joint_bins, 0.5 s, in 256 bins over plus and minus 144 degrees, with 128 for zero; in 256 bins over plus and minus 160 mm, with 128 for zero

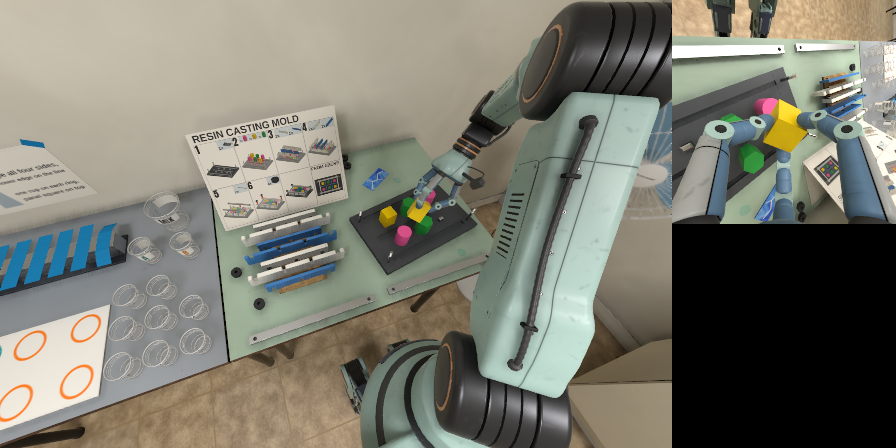R joints 36 34 95 23 80 -100, 356 -171 969, -23 58 -78, 67 68 31, 33, tips 0 -21 145, 21 13 146, -24 13 146. Torso joints 278. Base. Camera 38 187 1515, 51 -18 -84, -33 -94 0

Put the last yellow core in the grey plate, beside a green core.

129 123 134 120 106 100 33 128 127 129 128 129 128 128 129 128 128 128 128 128
